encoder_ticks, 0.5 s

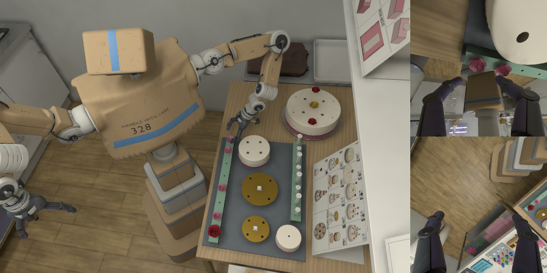R joints -7 146 16 102 -75 54 31, 307 -432 486, 0 0 -100, 0 100 0, 126, tips 0 -74 146, 0 74 147. L joints 40 89 -97 128 -38 0 -87, 80 316 95, -19 -50 -84, 94 -34 -1, 62, tips 0 40 146, 0 -39 147. Torso joints 575. Base. Camera 863 -104 1322, -55 20 -81, 48 87 -11
1967,3714,2224,3204,1190,2667,2405,126,0,-74,146,0,74,147,2506,3057,944,3500,1619,2053,1063,62,0,40,146,0,-39,147,575,0,0,2048

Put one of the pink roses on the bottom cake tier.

1967,3714,2224,3204,1190,2667,2405,126,0,-74,146,0,74,147,2485,3031,930,3461,1650,2052,1042,52,0,35,147,0,-34,147,575,0,0,2048
